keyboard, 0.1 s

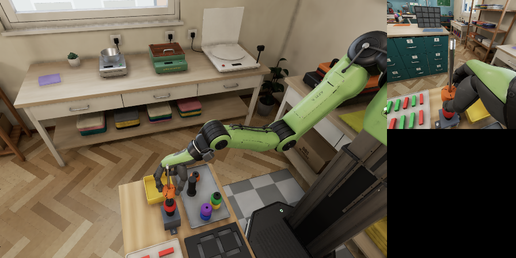R -46 596 349, -13 87 -48, -97 0 26, 35, tips 15 21 124, 23 71 125, 6 72 125, -10 42 56. Base. Camera 815, 3 69 72, 100 -5 0

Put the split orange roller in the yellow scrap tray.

> r19 w1 x15
